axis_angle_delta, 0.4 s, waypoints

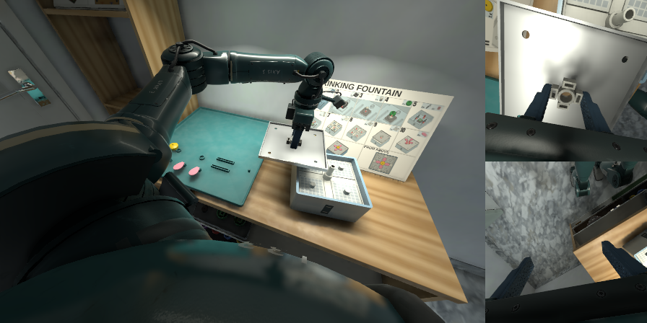R 295 -294 320, 0 0 -100, 0 100 0, 110. L 512 222 156, -1 1 -100, -89 -46 0, 47. Base. Head 43 46. Camera 88 56 484, 51 48 -71, 69 -73 0

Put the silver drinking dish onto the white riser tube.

right position: 0.0 0.0 0.0; rotation: 0.75 -0.65 -0.08 0.1
left position: 0.5 -12.9 1.6; rotation: -0.04 -0.02 1.00 2.1; gripper: 3.7
base: 0.0 0.0 0.0
